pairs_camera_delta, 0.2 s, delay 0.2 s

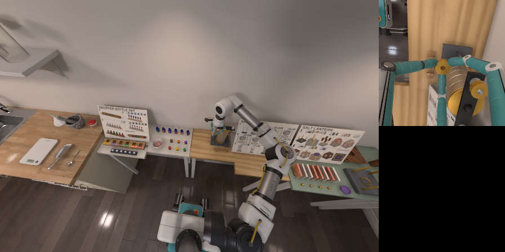R 189 58 942, 0 56 83, 53 -70 48, 21, tips 0 -15 198, 15 9 199, -15 9 198. Base. Camera 1875, 0 -57 -82

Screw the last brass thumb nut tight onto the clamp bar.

position x=+57 y=-30 z=-40 rotation rx=-0.3 ry=-10.6 rz=-15.9 grip=-15 thumb thumb_x=+0 thumb_y=+18 thumb_z=-7 index index_x=-25 index_y=-16 index_z=-12 middle middle_x=+24 middle_y=-12 middle_z=-10 | base forward=+0 left=+0 turn_left=+0.0
